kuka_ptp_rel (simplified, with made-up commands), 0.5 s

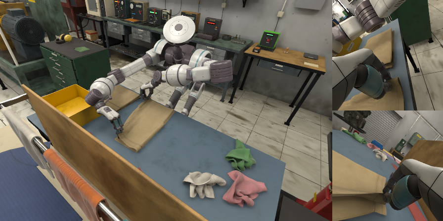R joints 108 20 -60 64 109 -62 -55, 909 89 65, 5 39 -92, 8 92 39, 0, tips 23 53 151, 30 70 154, 6 66 152. L joints -28 142 61 138 71 -35 40, 495 -45 41, 0 0 -100, -35 94 0, 0, tips 22 -54 151, 30 -70 154, 6 -66 153. Torso joints 267. Base. Camera 1371 751 825, -65 -45 -61, -60 80 5

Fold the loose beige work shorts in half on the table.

R: PTP_REL {A1 0.31, A2 0.22, A3 0.18, A4 0.82, A5 -0.27, A6 -0.15, A7 0.77}
L: PTP_REL {A1 -0.03, A2 -0.07, A3 -0.02, A4 0.07, A5 -0.10, A6 0.00, A7 0.04}
SET_base({forward -0.1, left -0.2, turn_left -0.05})
